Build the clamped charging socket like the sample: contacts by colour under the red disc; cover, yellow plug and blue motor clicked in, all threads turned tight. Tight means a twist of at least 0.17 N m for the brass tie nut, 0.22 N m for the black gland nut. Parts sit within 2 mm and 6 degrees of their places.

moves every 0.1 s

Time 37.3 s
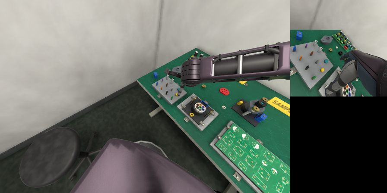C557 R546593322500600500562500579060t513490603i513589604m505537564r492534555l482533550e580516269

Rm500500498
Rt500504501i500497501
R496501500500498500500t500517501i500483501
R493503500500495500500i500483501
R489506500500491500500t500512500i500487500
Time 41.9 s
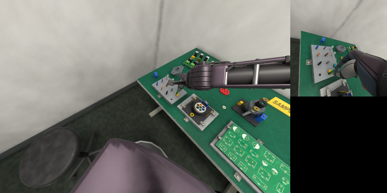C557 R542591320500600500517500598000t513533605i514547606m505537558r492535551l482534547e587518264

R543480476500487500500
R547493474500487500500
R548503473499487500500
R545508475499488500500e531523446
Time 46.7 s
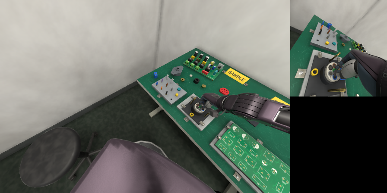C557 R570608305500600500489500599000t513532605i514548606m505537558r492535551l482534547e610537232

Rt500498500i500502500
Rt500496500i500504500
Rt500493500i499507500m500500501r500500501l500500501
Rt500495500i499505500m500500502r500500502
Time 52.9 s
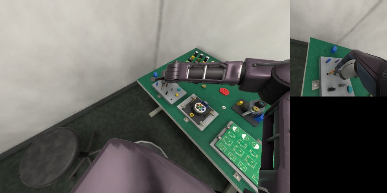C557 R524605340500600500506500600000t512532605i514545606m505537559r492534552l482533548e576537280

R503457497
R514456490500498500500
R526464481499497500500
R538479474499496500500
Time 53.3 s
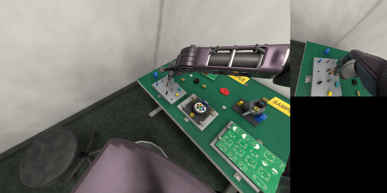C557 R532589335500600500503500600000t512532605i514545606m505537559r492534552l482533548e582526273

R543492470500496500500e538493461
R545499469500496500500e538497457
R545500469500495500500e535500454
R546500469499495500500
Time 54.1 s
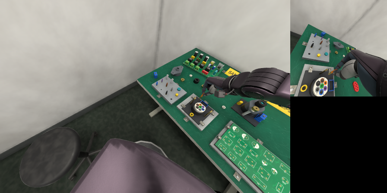C557 R568590311500600501491499600000t512532605i514545606m505537559r492534552l482533548e607529236

R517522488499497500500
R507520495499498500500
R502516499
hold
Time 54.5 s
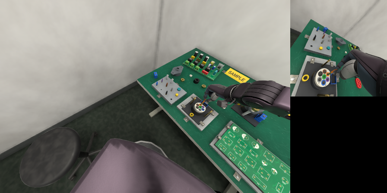C557 R571598308500600500488500599000t512532605i514545606m505537559r492534552l482533548e609533232

R499503500
hold
hold
Rt502505499l500501499
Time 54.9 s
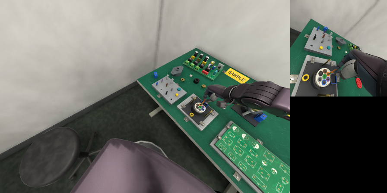C557 R571599308500600500488500599000t512532605i514545606m505537559r492534552l482533548e610533232

R499500501
R499501502
R499503502
R499505501
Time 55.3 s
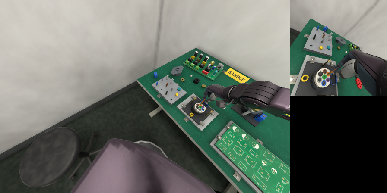C557 R571600309500600500488500599000t513532605i514545606m505537559r492534552l482534547e609534233

R499505500
R499505500
R499505500
R499505499
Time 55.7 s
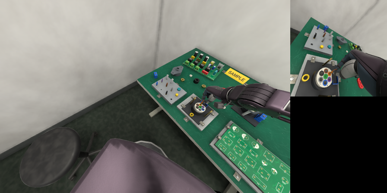C557 R571602309500600500488500599000t513532605i514545606m505537559r492534552l482534547e610535233

R500505498
R500505498
R499505499
R499504500
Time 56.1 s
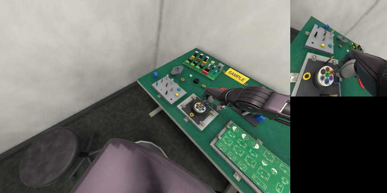C557 R571604308500600500488500599000t513532605i514545606m505537559r492534552l482534547e610537233

R499504500
R499505500
R499505500
R499505500
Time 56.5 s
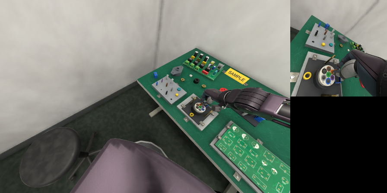C557 R571606308500600500488500599000t513532605i514545606m505537559r492534552l482534547e610538233

R499505500
R499505500t500505498r500500499
R499505500
R499504500
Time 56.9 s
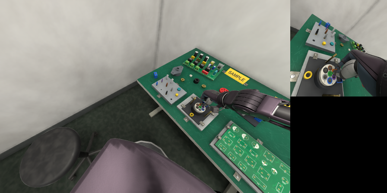C557 R571608308500600500488500599000t513532605i514545606m505537559r492534552l482534547e610539234

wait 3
Rt500503499i500498499
Rt500500501i500499500
R499500500t500498500i500502500
Rt500496500i499504500
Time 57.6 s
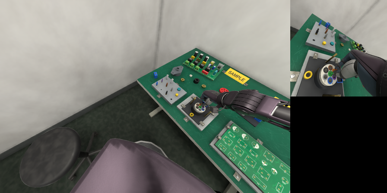C557 R572609309500600500488500599000t513531605i514546606m505537559r492534551l482534547e610540234

Rt500493499i499508499m500500501r500500501l500500501
Ri499509499m500500502r500500502
Rt500497500i499506500l500499502
Ri500502500m500500502r500500502l500499502
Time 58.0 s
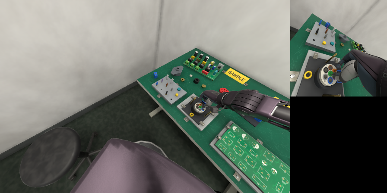C557 R572609309500600500488500599008t512525604i513555605m505537561r492534553l482533548e610540234

R498494500i500499500l500499502
R498484500r500500502
R493475507i500499500m500500501e497482503
R483471517e491479518
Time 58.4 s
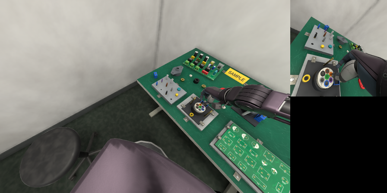C557 R570602310500600500489500599007t513525605i513553605m505537562r492534555l482533550e609536234

R472476528e486482533
R464487536e480490545
R460496541e476496550
R458499542e472500550
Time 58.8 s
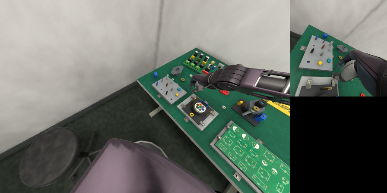C557 R556597325500600499488501599007t513525605i513553605m505537562r492534555l482533550e602531251

R458499541e469501547
R458500541e466503544
R458500541e463505542
R459499541e460505539
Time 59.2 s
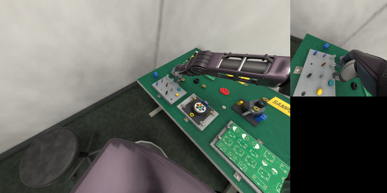C557 R539597342500600499488501599007t513525605i513553605m505537562r492534555l482533550e588532269

R461505540
R465516536
R474526526
R486531514
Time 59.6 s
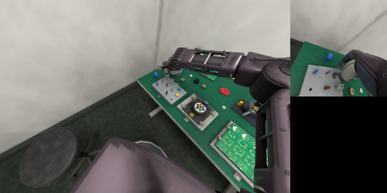C557 R527604355500600499488501599007t513525605i513553605m505537562r492534555l482533550e573539282

R496529504
R500522500e497513503
R500514499e497505502
Re499503501
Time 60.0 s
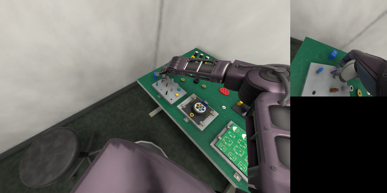C557 R526612355500600500488500599007t513525605i513553605m505537562r492534555l482533550e571544284

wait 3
R499500500
hold
hold
R500499499
hold
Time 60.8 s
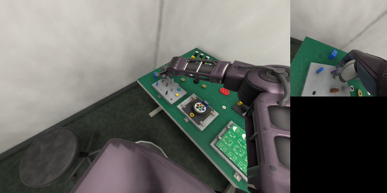C557 R526613355500600500488500599007t513525605i513553605m505537562r492534555l482533550e571545284

hold
hold
Rt500506500i500496500
hold
Rt500506500i500496500
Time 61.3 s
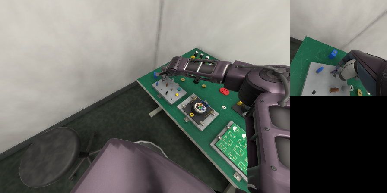C557 R526612355500600500488500599001t513530605i513550605m505537562r492534555l482533550e571545284

Rt500506500i501496500
Rt500505500i501496500
Rt500505499i501495500
R499498500t500503499i500498499
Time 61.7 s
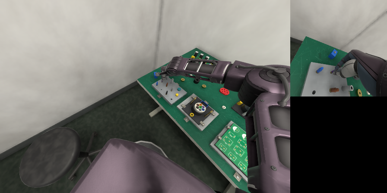C557 R526612355500600500488500599000t513534605i514548606m505537562r492534555l482533550e571545284

R499494500t500504498i500496498m500500498r500500498l500500499
R499492500m500500497l500501498
Rt501506499i501495499r500500497
R499498499m500500498
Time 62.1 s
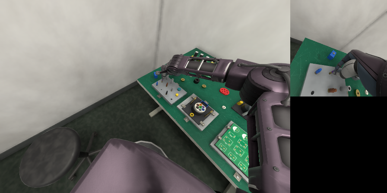C557 R526610355500600500488500599000t512534605i514547606m505537559r492534553l482533548e571544284

hold
hold
R499489499
R499478499
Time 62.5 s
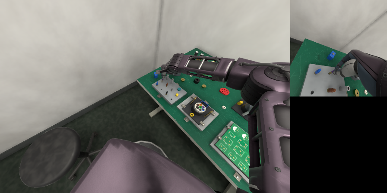C557 R526608355500600500489500599000t513535605i514548606m505537559r492534552l482534548e571543283

R500464499
R503457496e505472493
R512456486e515468485
R522464475e527472476
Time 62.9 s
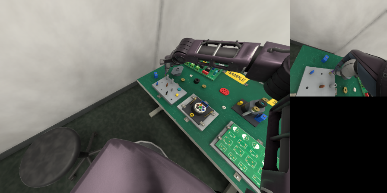C557 R530592352500600500488500599000t513535605i514548606m505537559r492534552l482534548e575533280

R531479466e535482470
R537491460e540489464
R538499458e540495461
R538501457e537498459
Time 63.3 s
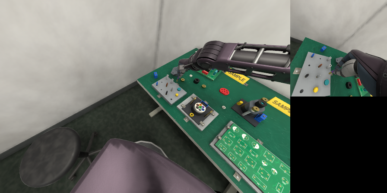C557 R544588336500600501488499599000t513535605i514548606m505537559r492534552l482534548e590527266

R538501458e534499456
R538501458e531500453
R538501458e528502451
R537501459e525504449
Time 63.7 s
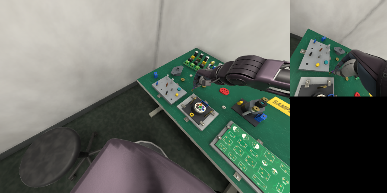C557 R560588319500600501489499599000t513535605i514548606m505537559r492534552l482534548e603527247

R536504460e521508449
R534509463e517511452
R524516472
R513521484
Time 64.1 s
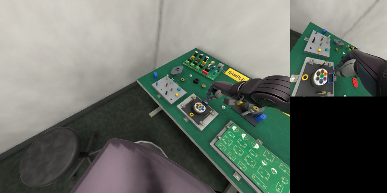C557 R572593306500600500488500599000t513535605i514548606m505537559r492534552l482534548e610531229

R505521493
R502516498
R500509499
hold
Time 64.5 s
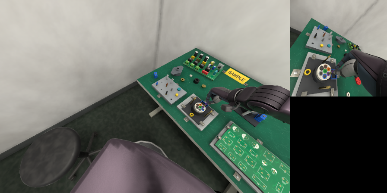C557 R573599305500600500488500599000t513535605i514548606m505537559r492534552l482534548e611536227

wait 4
R499499501
R499499502
hold
hold
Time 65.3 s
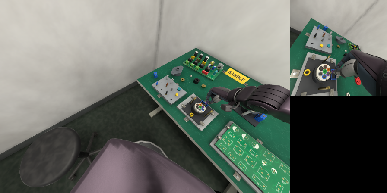C557 R573598305500600500488500599000t513535605i514548606m505537559r492534552l482534548e611535228

hold
R499500499
R499501499
R498502499
R498504499
R499505500
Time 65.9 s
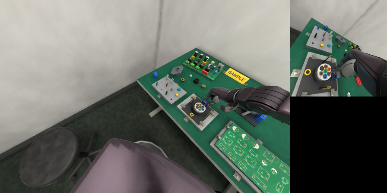C557 R573599305500600500488500599000t513535605i514548606m505537559r492534552l482534548e611536228

R499506500
R499506500t502505498m500500499l501500499
R499505499
R500505499
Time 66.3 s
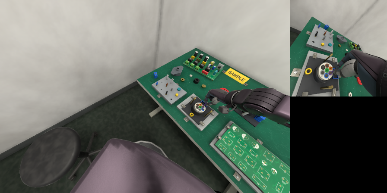C557 R573602305500600500488500599000t513535605i514548606m505537558r492534552l482534547e611537228

R500505499
R500505499
R499504499
R499505500
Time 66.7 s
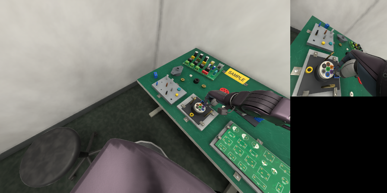C557 R574604305500600500488500599000t513535605i514548606m505537558r492534552l483533547e611539228

R499505500
R499505500
R499505500
R499505500
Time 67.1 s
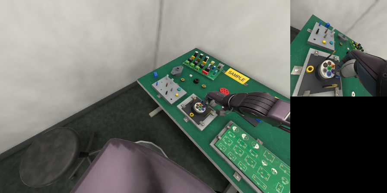C557 R574606305500600500488500599000t513535605i514548606m505537558r492534552l483533547e611540228

R499504500
R499504500
R499505500
R499504500
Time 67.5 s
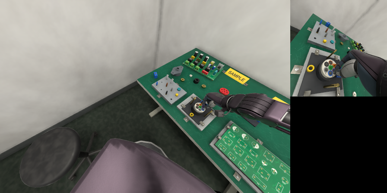C557 R574608305500600500488500599000t513535605i514548606m505537558r492534552l483533547e611541229

Rt500504499
R499500500
hold
hold
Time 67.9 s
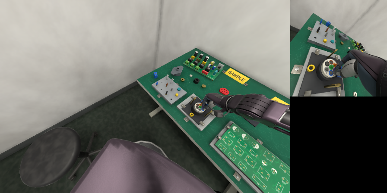C557 R574609305500600500488500599000t513534605i514547606m505537558r492534552l483533547e611542229

Rt500503499i500498499
Rt501500500i500501500
Rt500498500i500502500
Rt500496500i500504500
